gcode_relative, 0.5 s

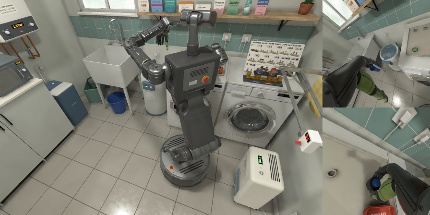R 509 -617 898, 1 1 -100, 42 -91 -1, 33, tips 16 21 124, 24 70 125, 7 68 125, -10 43 56, -22 42 51. L 462 -17 1202, 0 0 -100, -100 0 0, 96, tips 15 12 123, 21 -106 124, 4 -106 125, -13 -107 122, -28 -104 102. Base. Camera -701 470 1700, 69 -25 -68, -39 -92 -5

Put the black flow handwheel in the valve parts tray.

T1 G91 G1 X0.3 Y-0.2 Z-6.7 A0.0 B0.0 C0.0 S17.5
